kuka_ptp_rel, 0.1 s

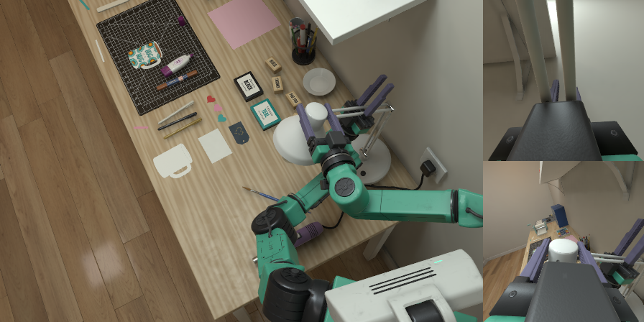R joints 113 -4 -107 100 20 -63 130, 493 260 446, 83 53 -17, 45 -82 -34, 56. L joints 40 25 -50 69 36 64 16, 614 123 424, 38 -37 84, -71 -71 1, 17. Torso joints 781. Camera -66 151 1423, 36 21 -91, 31 -95 -10

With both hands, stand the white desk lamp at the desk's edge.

R: PTP_REL {A1 1.41, A2 0.28, A3 1.83, A4 -0.53, A5 2.55, A6 0.47, A7 -2.03}
R: GRIP(47.3)
L: PTP_REL {A1 0.67, A2 0.57, A3 1.23, A4 2.61, A5 0.57, A6 -3.13, A7 -0.22}
L: GRIP(0.0)
